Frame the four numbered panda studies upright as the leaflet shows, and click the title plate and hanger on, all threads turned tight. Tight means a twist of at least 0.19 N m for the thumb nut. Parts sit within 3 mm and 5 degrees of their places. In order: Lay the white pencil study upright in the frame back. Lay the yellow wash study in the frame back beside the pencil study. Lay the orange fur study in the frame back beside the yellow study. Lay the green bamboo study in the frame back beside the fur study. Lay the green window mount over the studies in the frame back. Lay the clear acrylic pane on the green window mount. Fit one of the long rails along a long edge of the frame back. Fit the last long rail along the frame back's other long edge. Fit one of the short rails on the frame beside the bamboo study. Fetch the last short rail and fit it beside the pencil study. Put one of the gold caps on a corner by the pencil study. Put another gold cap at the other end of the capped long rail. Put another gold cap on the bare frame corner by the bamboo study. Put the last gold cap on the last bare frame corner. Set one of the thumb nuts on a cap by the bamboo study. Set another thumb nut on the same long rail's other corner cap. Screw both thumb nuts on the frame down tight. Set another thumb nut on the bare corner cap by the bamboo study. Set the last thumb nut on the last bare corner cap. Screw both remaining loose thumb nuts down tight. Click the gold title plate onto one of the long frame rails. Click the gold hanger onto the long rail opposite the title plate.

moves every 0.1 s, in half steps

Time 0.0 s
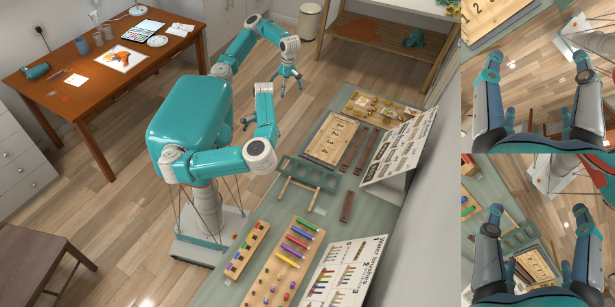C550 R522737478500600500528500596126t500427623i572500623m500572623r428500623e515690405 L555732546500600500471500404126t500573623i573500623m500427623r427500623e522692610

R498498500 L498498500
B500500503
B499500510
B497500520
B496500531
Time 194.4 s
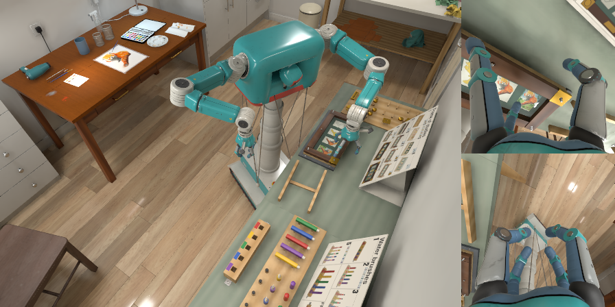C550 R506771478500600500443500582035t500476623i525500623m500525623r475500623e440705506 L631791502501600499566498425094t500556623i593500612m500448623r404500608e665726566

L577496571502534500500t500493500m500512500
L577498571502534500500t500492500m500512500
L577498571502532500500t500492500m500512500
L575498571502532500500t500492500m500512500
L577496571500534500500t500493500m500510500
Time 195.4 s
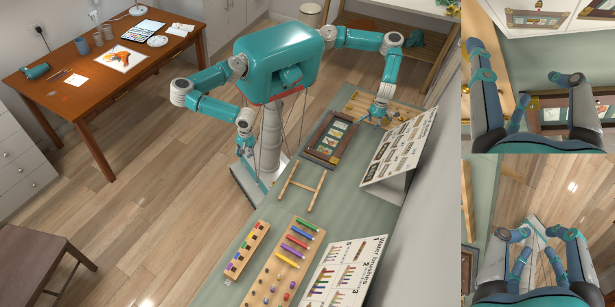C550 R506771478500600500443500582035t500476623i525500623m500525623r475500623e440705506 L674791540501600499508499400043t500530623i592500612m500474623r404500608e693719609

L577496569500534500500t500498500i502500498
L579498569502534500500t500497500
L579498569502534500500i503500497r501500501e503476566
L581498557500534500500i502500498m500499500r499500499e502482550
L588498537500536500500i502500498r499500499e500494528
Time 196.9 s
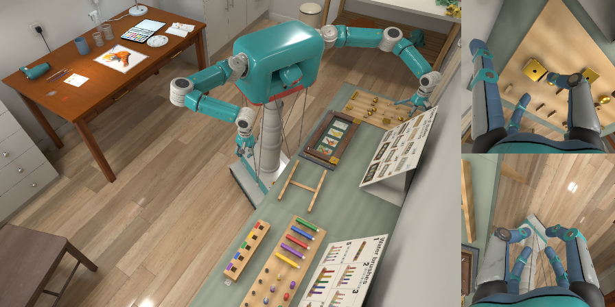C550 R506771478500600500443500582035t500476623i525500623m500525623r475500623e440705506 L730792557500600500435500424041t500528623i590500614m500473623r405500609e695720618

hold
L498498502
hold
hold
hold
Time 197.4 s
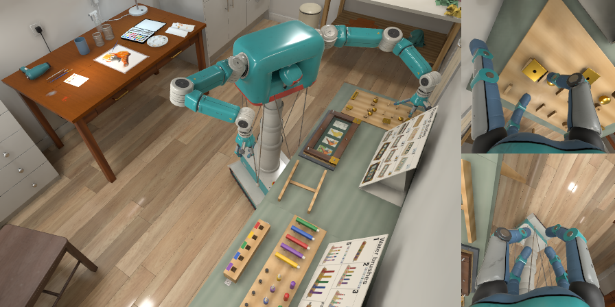C550 R506771478500600500443500582035t500476623i525500623m500525623r475500623e440705506 L730792557500600500435500424041t500528623i590500614m500473623r405500609e695720618

L502508500498500498500
L506520498496500496500
L508534498496500496500
L508542498496500496500
L506536498
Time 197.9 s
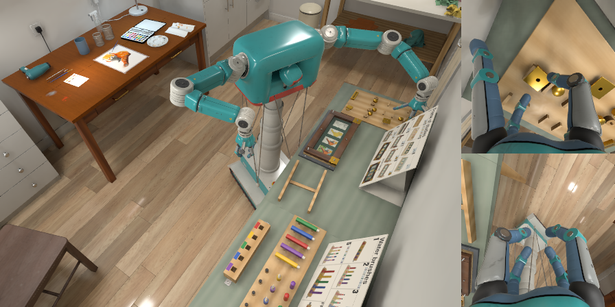C550 R506771478500600500443500582035t500476623i525500623m500525623r475500623e440705506 L732801556503600497435500424041t500528623i590500614m500473623r405500609e694724617

L502526500
L500516502
L500508502
hold
hold
Lt500496500i506500495m500504500r499500499
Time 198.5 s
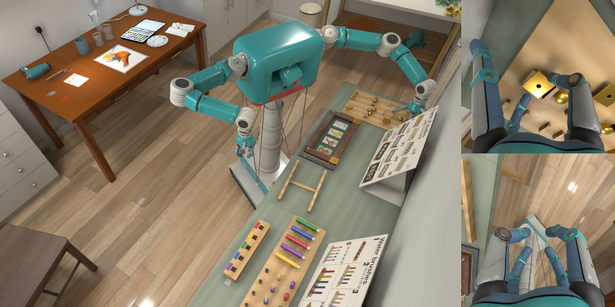C550 R506771478500600500443500582035t500476623i525500623m500525623r475500623e440705506 L732804556503600497435500424041t500528623i590500614m500473623r405500609e694726616

Lt500495500m500505500
Lt500495500m500505500
Lt500495500m500505500
Lt500499500m500501500
Lt500497498m500506497r499500499
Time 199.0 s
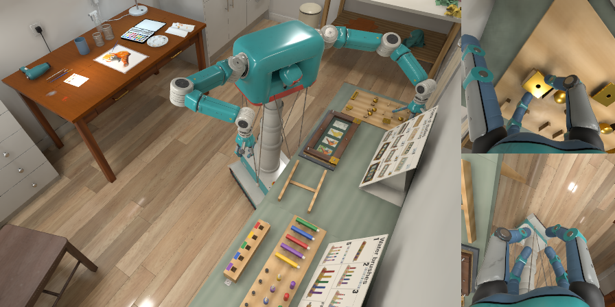C550 R506771478500600500443500582035t500476623i525500623m500525623r475500623e440705506 L732804556503600497435500424032t500522623i596500609m500477623r405500610e694726616

Lt500495497i498500502m500508496r502500501
Lt500494498i496500503m500509497r503500502
Lt500495499i495500504m500508498r503500503
Lt500494498i495500504m500509497r502500502
Lt500493497i495500504m500511495r502500502
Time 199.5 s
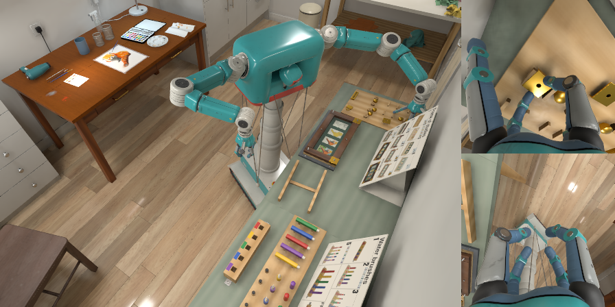C550 R506771478500600500443500582035t500476623i525500623m500525623r475500623e440705506 L732804556503600497435500424026t500520622i590500613m500481622r410500614e694726616

Li495500504r503500502
Li494500504r504500502
L498496500i496500502r503500502
L498488500i498500501r505500503
L500480502i496500502r506500503
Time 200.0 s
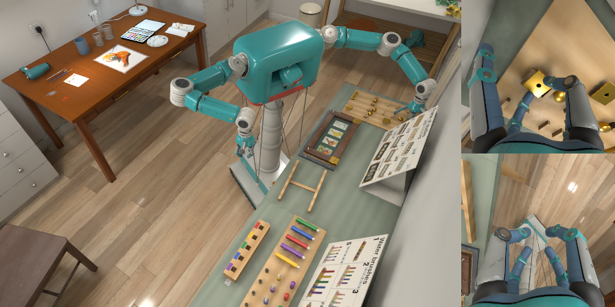C550 R506771478500600500443500582035t500476623i525500623m500525623r475500623e440705506 L732803556503600497435500424026t500520622i584500618m500481622r415500617e694726616

L498466504i495500503r504500502
L492454506i495500503r504500502
L476452508i496500502r504500502
L458458512
L432472509500498502500
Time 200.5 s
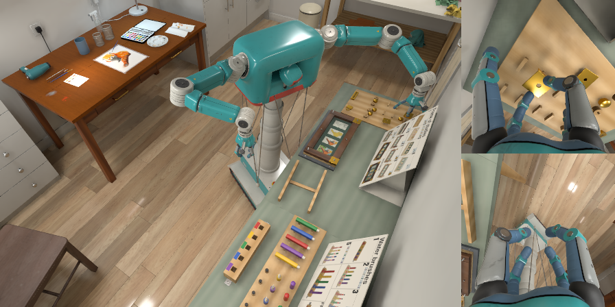C550 R506771478500600500443500582035t500476623i525500623m500525623r475500623e440705506 L727793558504600497435500424026t500520622i578500621m500481622r423500621e695719623

L410486505i498500501r502500501
L400494503500498502500
L396498503502498502500
L394498501502498502500e500490506
L396496499502498502500e498488498
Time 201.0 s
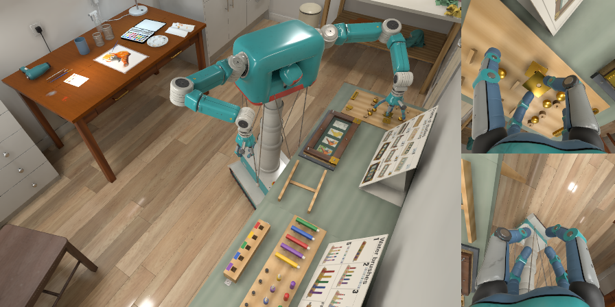C550 R506771478500600500443500582035t500476623i525500623m500525623r475500623e440704506 L697792558503600498437500423026t500520622i576500622m500481622r424500622e695714629

L396498493500498502500
L396498485502498502500
L402494469500498502500
L402498463500496502500
L404498459
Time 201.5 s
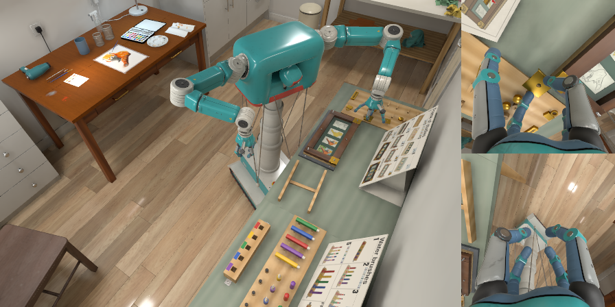C550 R506771478500600500443500582035t500476623i525500623m500525623r475500623e440705507 L672792552502600498438500421026t500520622i576500622m500481622r424500622e695717619

L404498459502498502500
L404498459
L404498459500498502500
L404498459500498500500e471516418
L404496459500498500500e461514412
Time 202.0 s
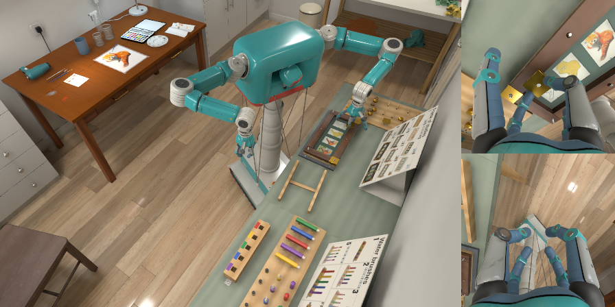C550 R506771478500600500443500582035t500476623i525500623m500525623r475500623e440705507 L646792541501600499440500420026t500520622i576500622m500481622r424500622e689723597

L404496459500498500500e457514416
L404498459500498500500
L404498459500498500500
L402498459500498502500
L404496459
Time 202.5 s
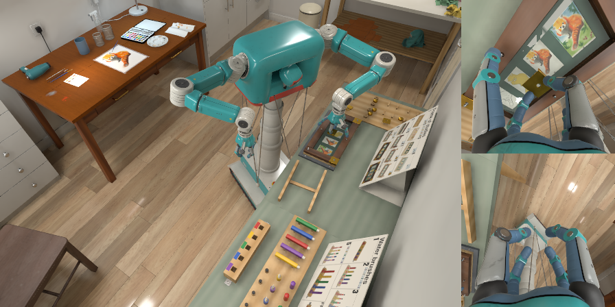C550 R506771478500600500443500582035t500476623i525500623m500525623r475500623e440705506 L616792528501600500442500419026t500520622i576500622m500481622r424500622e675727575

L402496459498498500500
L404498459500496500500
L406498459
L408498459
L416500463498498500500
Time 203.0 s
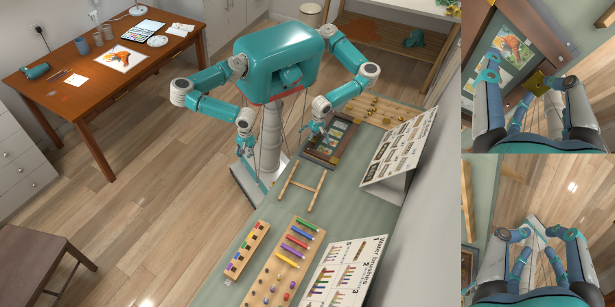C550 R506771478500600500443500582035t500476623i525500623m500525623r475500623e440705506 L591792517501600501443501418026t500520622i576500622m500481622r424500622e653730558

L440504475
L466506488
L486502496
hold
hold
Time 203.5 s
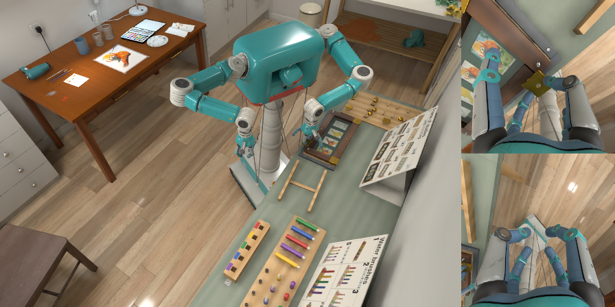C550 R506771478500600500443500582035t500476623i525500623m500525623r475500623e440705506 L584793514501600500444500417026t500520622i576500622m500481622r424500622e644731554

hold
hold
hold
hold
hold
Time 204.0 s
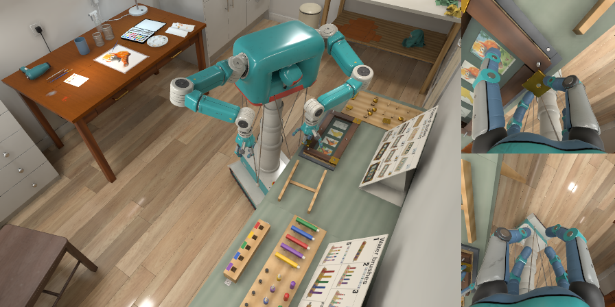C550 R506771478500600500443500582035t500476623i525500623m500525623r475500623e440705506 L584793514501600500444500417026t500520622i576500622m500481622r424500622e644731554

hold
L502498494
L504498486502498502500
L504498476502498504500
L506498470500498504500
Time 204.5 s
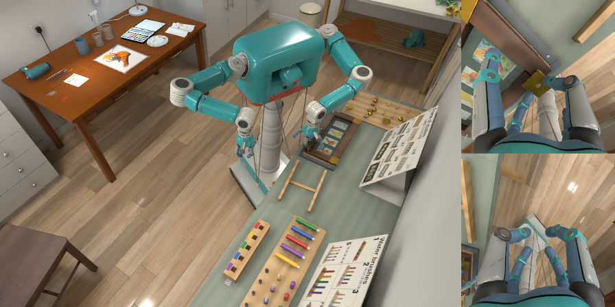C550 R506771478500600500443500582035t500476623i525500623m500525623r475500623e440705506 L585794510499600501445500417026t500520622i576500622m500481622r424500622e643731554

L506500476500498502500
L504504484
L500508492
L500510498
L500510502
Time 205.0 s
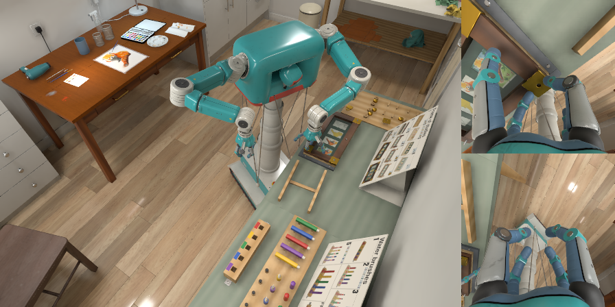C550 R506771478500600500443500582035t500476623i525500623m500525623r475500623e440705506 L586796507498600501445500416026t500520622i576500622m500481622r424500622e641732554

L500510502500500502500
L498510502
L500510502
L500508502
L500504502
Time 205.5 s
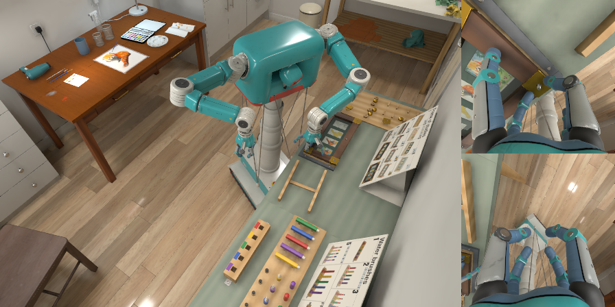C550 R506771478500600500443500582035t500476623i525500623m500525623r475500623e440705506 L586799507497600501445500416026t500520622i576500622m500481622r424500622e641734554

hold
hold
Lt500494497i502500499m500509496r498500499
Lt500499499i509500495m500502498r490500495
Lt500505500i513500493m500495500r485500491
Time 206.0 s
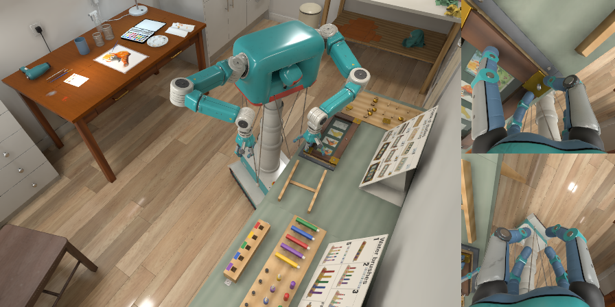C550 R506771478500600500443500582035t500476623i525500623m500525623r475500623e440705506 L586799507497600501445499416026t500520622i581500619m500481622r418500619e641734554

Lt500508501i515500490m500492501r487500491
Lt500508502i513500490m500491502r491500493
Lt500507501i508500494m500495501r492500493
Lt500502500i505500496m500495501
Lt500499500
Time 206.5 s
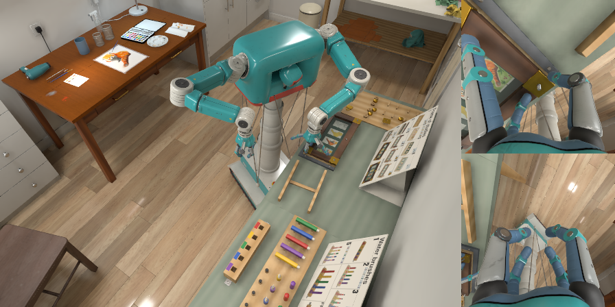C550 R506771478500600500443500582035t500476623i525500623m500525623r475500623e440705506 L586799507497600501445500416041t500529623i596500609m500475622r405500609e641734554

Lm500496501r499500499
Lt500499500m500496501
hold
Lm500496502
hold
L500496500t500502500m500494502
L500490502
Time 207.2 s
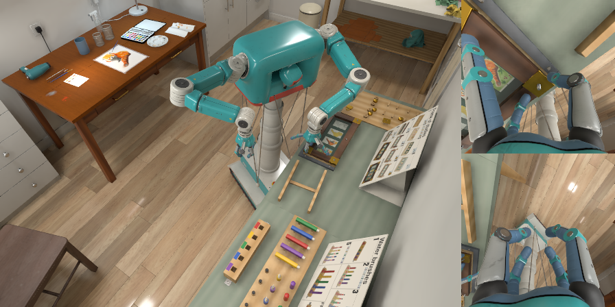C550 R506771478500600500443500582035t500476623i525500623m500525623r475500623e440705506 L586799507497600502445500416045t500529623i596500608m500470624r404500608e641734554

L500478502t500501500m500494501
L498464500m500500499
L498464500m500502499
L500472502m500503499
L500480502
